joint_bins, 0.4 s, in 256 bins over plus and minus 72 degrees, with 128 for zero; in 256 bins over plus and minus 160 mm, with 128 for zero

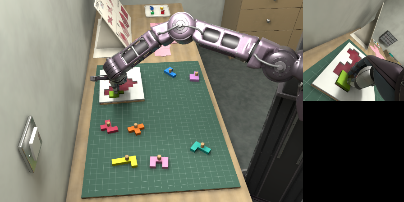R joints 21 103 -71 62 90 -70 121, 106 -721 42, -1 -2 -100, -89 -46 2, 5, tips 13 30 105, 21 47 106, 6 48 106, -8 35 52, -18 34 47. Torso joints 617. Base. Camera 859 -207 788, -67 -32 -67, -42 91 -1

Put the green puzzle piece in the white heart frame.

129 130 129 129 129 127 127 81 128 120 128 128 136 128 128 135 128 128 128 129 128 128 129 128 128 128 128
